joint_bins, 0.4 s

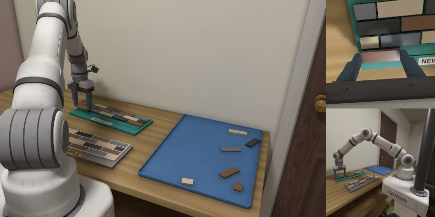R joints -32 55 74 0 51 38, 621 350 43, 0 0 -100, -10 -100 0, 70. Torso joints 548. Base. Camera -263 -399 549, 84 34 -42, 39 -92 4

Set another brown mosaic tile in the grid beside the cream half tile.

128 130 130 128 123 128 139 128 128 128 128
